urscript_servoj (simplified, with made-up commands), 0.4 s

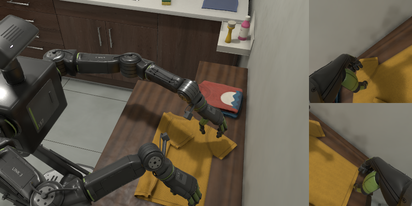R joints 87 26 -75 68 -123 73 -138, 668 -151 75, 1 0 -100, 100 0 1, 40, tips 15 19 125, 21 75 125, 4 75 126, -13 75 121, -28 77 109. L joints 90 16 -84 45 64 -60 33, 726 148 63, 5 1 -100, -100 0 -5, 44, tips 15 -17 124, 21 -76 125, 4 -77 125, -13 -77 122, -28 -78 109. Torso joints 328. Base. Camera 687 -614 933, -18 70 -70, 97 26 1
right: servoj([1.5102, 0.4489, -1.3099, 1.1821, -2.1381, 1.2657, -2.4073])
right: rq_move(148)
right: set_thumb([0.015, 0.019, 0.125])
right: set_index([0.021, 0.075, 0.125])
right: set_middle([0.004, 0.075, 0.126])
right: set_ring([-0.013, 0.075, 0.121])
right: set_little([-0.028, 0.077, 0.109])
left: servoj([1.5725, 0.2745, -1.4583, 0.7818, 1.1257, -1.0553, 0.5839])
left: rq_move(138)
left: set_thumb([0.015, -0.017, 0.124])
left: set_index([0.021, -0.076, 0.125])
left: set_middle([0.004, -0.077, 0.125])
left: set_ring([-0.013, -0.077, 0.122])
left: set_little([-0.028, -0.078, 0.109])
set_torso([0.328])
set_base([0.000, 0.000, 0.0000])

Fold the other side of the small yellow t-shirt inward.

right: servoj([1.5114, 0.4652, -1.3088, 1.2202, -2.1428, 1.2761, -2.3874])
right: set_ring([-0.012, 0.075, 0.122])
right: set_little([-0.027, 0.077, 0.109])
left: servoj([1.5775, 0.2973, -1.4617, 0.8315, 1.1162, -1.0673, 0.6125])
left: rq_move(137)
left: set_ring([-0.013, -0.076, 0.122])
left: set_little([-0.028, -0.079, 0.109])
set_base([0.061, 0.000, 0.0000])
